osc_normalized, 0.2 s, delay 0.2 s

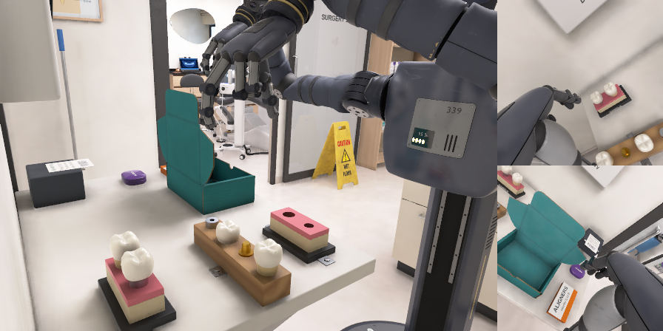R 337 -492 303, 0 0 -100, 100 0 0, 96, tips 15 -12 123, 21 106 124, 4 106 125, -13 107 122, -28 104 102. L 608 -62 265, 0 0 -100, -100 0 0, 96, tips 15 12 123, 24 -106 124, 6 -106 125, -10 -40 70, -22 -39 64. Camera 912 346 346, -59 -75 -30, -79 61 2

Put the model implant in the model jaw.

[0.000, 0.000, 0.000, 0.000, 0.000, 0.000, -1.00, 0.000, 0.000, 0.000, 0.000, 0.000, 0.000, 0.000, 0.000, 0.000, 0.000, 0.000, 0.000, 0.000, 0.000, 0.000, -0.013, -0.081, -0.078, 0.000, 0.000, -0.063, -0.62, 0.000, -0.043, 0.000, 0.000, 0.044, 0.003, 0.000, 0.044, 0.000, 0.000, 0.000, 0.000, 0.000, 0.000, 0.000]
